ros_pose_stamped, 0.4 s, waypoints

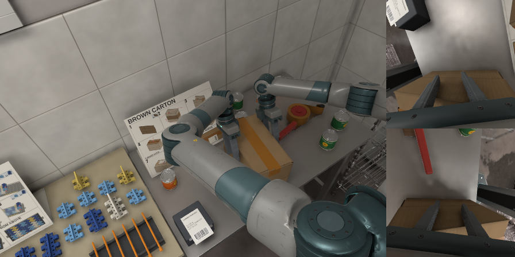R 614 -1 118, -38 -3 -93, -92 -7 38, 60. L 599 184 120, -37 -3 -93, 92 8 -37, 60. Base. Camera -10 443 1077, 64 -12 -76, -29 -95 -10
right_pose: {position: {x: 0.6142, y: -0.0011, z: 0.1182}, orientation: {x: 0.721, y: -0.666, z: -0.131, w: 0.142}}
right_gripper: {position: 0.0597}
left_pose: {position: {x: 0.5987, y: 0.1835, z: 0.1202}, orientation: {x: -0.666, y: -0.722, z: 0.138, w: 0.130}}
left_gripper: {position: 0.0604}
base: {forward: 0.0000, left: 0.0000, turn_left: 0.000}

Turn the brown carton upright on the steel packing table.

right_pose: {position: {x: 0.6140, y: 0.0052, z: 0.1242}, orientation: {x: 0.723, y: -0.668, z: -0.121, w: 0.132}}
left_pose: {position: {x: 0.5988, y: 0.1772, z: 0.1262}, orientation: {x: -0.667, y: -0.724, z: 0.130, w: 0.121}}
base: {forward: -0.0006, left: -0.0002, turn_left: 0.000}
